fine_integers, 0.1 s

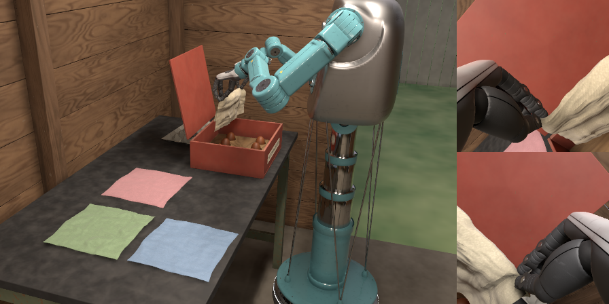R 469 -118 1090, 21 1 -98, 98 6 21, 0, tips 15 32 124, 21 45 124, 3 48 125. L 474 90 1090, 21 -2 -98, -97 11 -21, 0, tips 11 -46 121, 22 -49 125, 3 -51 125. Base. Camera -84 1775 1618, 28 -88 -39, -95 -31 1
46897,-11806,108969,20481,21808,2276,0,1537,3191,12391,2119,4529,12393,274,4761,12547,47373,9024,109014,-19963,22236,-2268,0,1149,-4614,12138,2185,-4940,12471,299,-5055,12457,0,0,0

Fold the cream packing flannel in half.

46895,-11621,108996,20468,21795,2244,0,1937,6553,10884,1772,2573,11274,559,3570,11846,47342,9208,108974,-19976,22244,-2304,0,1920,-7070,10838,1859,-2967,11384,470,-4096,11909,-6,-1160,-2
